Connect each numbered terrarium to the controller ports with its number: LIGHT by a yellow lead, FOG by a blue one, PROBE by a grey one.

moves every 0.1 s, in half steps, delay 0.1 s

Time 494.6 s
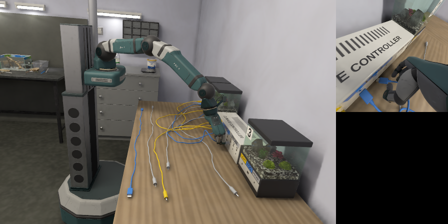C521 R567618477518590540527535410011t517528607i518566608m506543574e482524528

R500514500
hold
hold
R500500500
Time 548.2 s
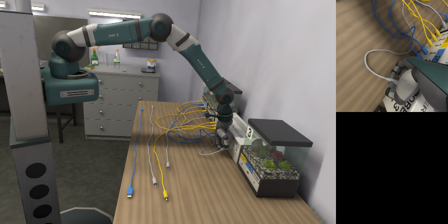C521 R569618451521577440502561579000t516535607i522555606m506545561e493502459

R496498499
R489498498502504498500
R482496493503516493500
R479492488506526487500t503510496
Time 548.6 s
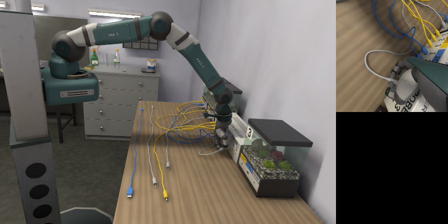C521 R567618451521577440505560580001t516535607i522555606m506545562e493501459

R484488483508538480500
R488488478512548475500t504512494i500488491m500500501
R489492476516554475500t504515492i501486489
R489496474517554472500t504518490i502484487
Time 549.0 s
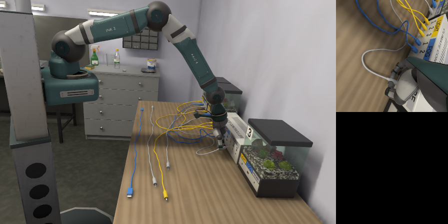C521 R564615447515579441537551577001t518535607i520555606m506545562e490493457

R489502476519552472500t503520489i504482487
R489506474521552472500t503522487i505481485
R489508474523550471500i505480484
R489510474525548471500
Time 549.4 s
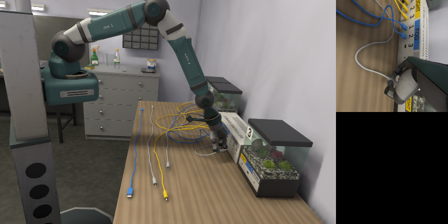C521 R562616442509585449574529561000t519536606i519556607m506545563e489489453

R491514473525544471500
R495520476524538475500
R499526482517528482500t502518490i504482486m500500499
R500528490510516488500t501514493i503485489m500500498
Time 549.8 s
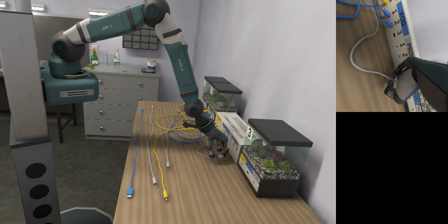C521 R560620437512591461592504538000t519536606i519556607m506545563e489490449

R499524496t501510496i503488492
R500516498t501508497i502490493m500500499
R500508498500500500500m500500501
Rt501512494i503488491
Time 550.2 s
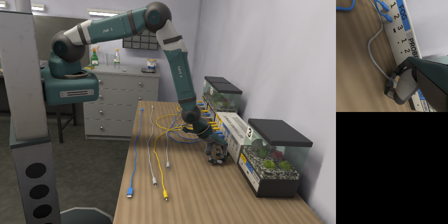C521 R560624436514592463594499534001t519535606i519556607m506545561e490494448

Rt501515493i503486490
Rt502517491i504484488
Rt502514493i503487491
R502500500500500498500t501505498i501495497
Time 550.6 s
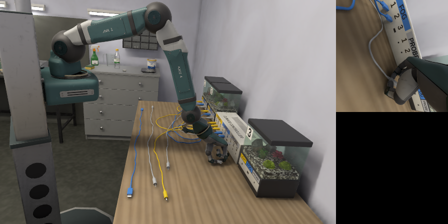C521 R560624436514592463594499533000t518535606i519556607m506545562e490495447

R502500502t500498500i500501500
Rt500496501i500503500
Rt500495501i499505500
R502492498t500492501i499509500m500499505
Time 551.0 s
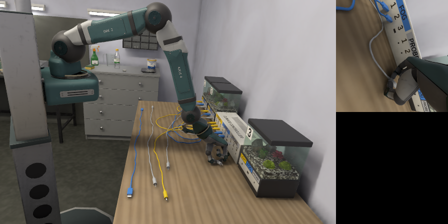C521 R561624437515592463594498533004t518532607i519558607m506545562e490495448

R500482498t499495500m500499506
R498472502t499498499i499505501m500498508
R499466504500498500500m500499507
R497472507
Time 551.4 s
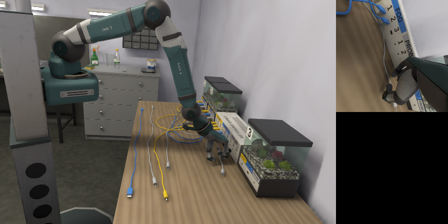C521 R561620437515592463594498534013t518527607i517566607m506544569e489492448

R498484509500498502500m500500504
R499494506
hold
hold
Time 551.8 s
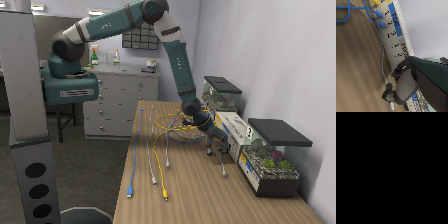C521 R560617438514592463594499535013t517527606i517566608m506543574e488488449

hold
hold
hold
R500500498
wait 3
R503500483500504500500
R507500464500506498500
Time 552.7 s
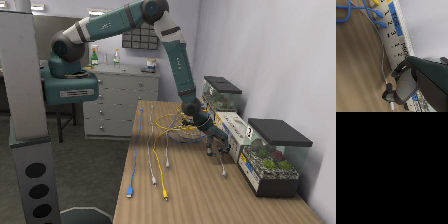C521 R560617437514592463594499534013t517527606i517566608m506543574e488488449

R510500437500510500500
R511500420500514500500
R509500429500512500500
R505500452500508500500
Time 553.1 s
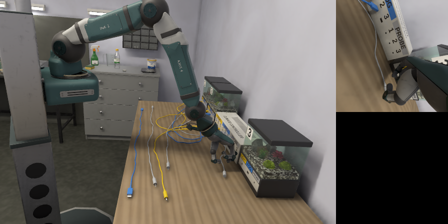C521 R562617424511592462596499526013t517527606i517566608m506543574e488490443

R503500475
R500500488500502500500
hold
R500498498
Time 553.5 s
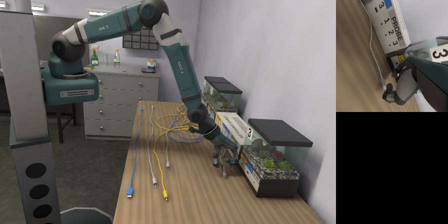C521 R563617419510592462597499524013t517527606i517566608m506543574e488491440

hold
hold
R500512500
R500524500
R500530500
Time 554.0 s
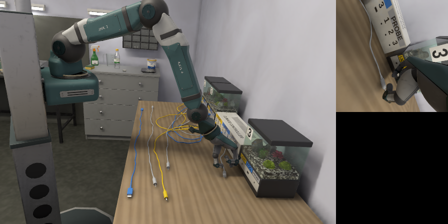C521 R563618419510592462597499523013t517527606i517566608m506543574e488492439

R498530500
R498524500
R500518500
R502510500
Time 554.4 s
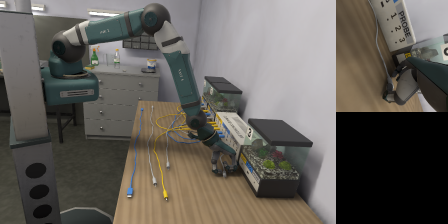C521 R563624419510592462597499523013t517527606i517566608m506543574e490497439

R500506500
Ri500501500
hold
R498504500500500502500
Ri500501501
Rt500499501
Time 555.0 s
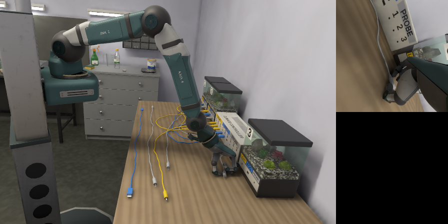C521 R563625419510592462597499523012t517528606i517566607m506543574e490498439

Rt500504500i500496501
hold
Rt500505500
Ri500495500
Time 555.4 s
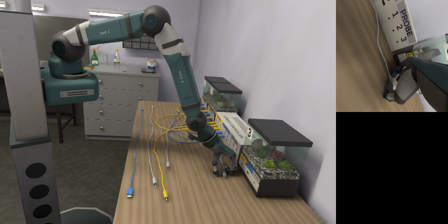C521 R563625419510592462597499523008t517530606i518564608m506543574e490498439

hold
Rt500502500i500495500
Rt500496500i500496501
Ri500496501
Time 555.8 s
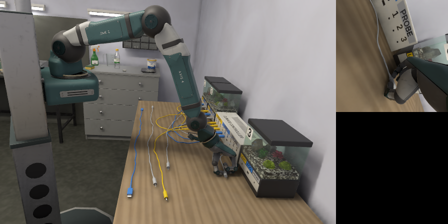C521 R563625419510592462597499523004t517533606i518560607m506543574e490498439

Rt501503498i501497498
Rt502515493i502489493m500500497
Rt503524487i504482487
Rm500500497
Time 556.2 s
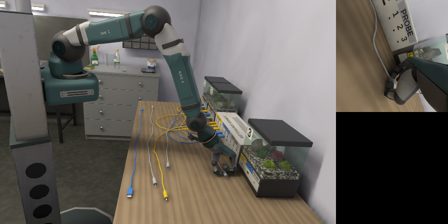C521 R563625419510592462597499523001t518534605i519556606m506543573e490498439

Rt503519489m500500497
Rt503519489i504481488m500500497
Ri504481487m500500497
Rm500500497
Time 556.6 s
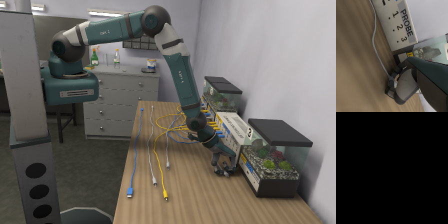C521 R563625419510592462597499523000t518537605i519557606m506543569e490498439

hold
R500502500m500500497
R498496500500500500500
R496486501t502518488m500500497
R493474505496494503500t502517489i504482487m500501498
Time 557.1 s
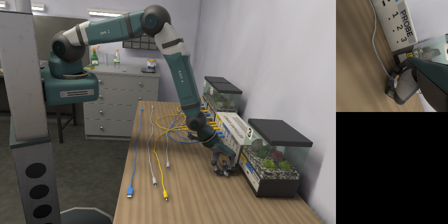C521 R563625419510592462597499523000t518537605i519557606m506543565e490498439

R490464512492486510500t501513492i503485490m500501498
R489464527487474519500t501509495i503488493m500501497
R493466538483464526500t500505497i501491495m500501498
R499470547479456528500
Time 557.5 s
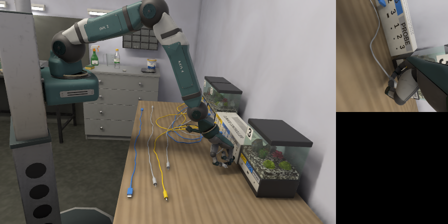C521 R561618422508590458594508533000t518536605i519557606m506544563e488491441

R505474550479452528500t501509496i502490494
R508478551481450530500
R505482550481448530500t501507496i502492495m500500501
R508492551483448528500t501508496i502491495
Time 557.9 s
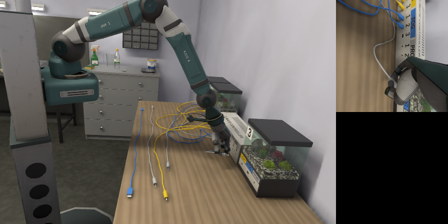C521 R561613432506584446573533560000t518536605i519557606m506545561e487487448

R510504551485448527500t501507496i502492495
R509514549485446527500t501508496i502491494
R511518549486446525500t501511495i502489493
R511518549490448524500t502513493i502487491
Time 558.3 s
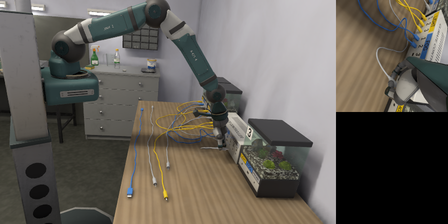C521 R563613443514579440531554578000t518536605i521556606m506545562e489490454

R510518543492452522500t502515492i502485490
R508516531495464515500t503517490i504483488
R504512520498478511500t503520488i505481486
R502506510499490506500t503518489i504482487
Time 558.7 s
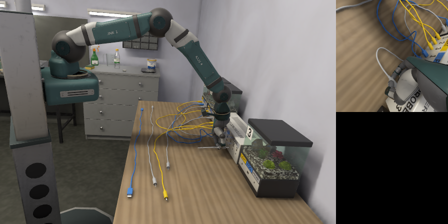C521 R565617451521577441499561579000t518536605i519556606m506545562e492498459

R501504504500496502500t502514492i503486490m500500499
Rt501510495i502489493m500501498
Rt500506497i501492495m500501499
Ri500492495
